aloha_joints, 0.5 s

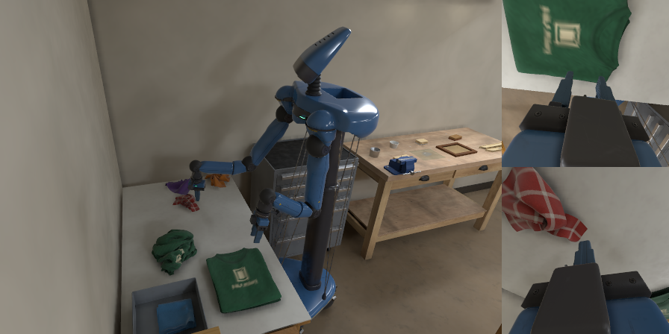R joints 1 28 71 0 -99 107, 600 -229 89, 0 0 -100, -95 32 0, 0. L joints 15 -9 136 0 -113 -15, 382 294 183, 23 6 -97, 0 -100 -6, 45. Torso joints 759. Base. Camera 733 1431 1206, -24 -85 -48, -97 25 3
[0.254, -0.150, 2.365, 0.002, -1.972, -0.260, 0.48, 0.026, 0.487, 1.239, -0.002, -1.732, 1.876, 0.00, 0.759, 0.000, 0.000, 0.000]

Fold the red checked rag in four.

[0.252, -0.149, 2.363, 0.001, -1.972, -0.259, 0.48, 0.037, 0.521, 1.145, 0.001, -1.671, 1.872, 0.43, 0.759, 0.000, 0.000, 0.000]
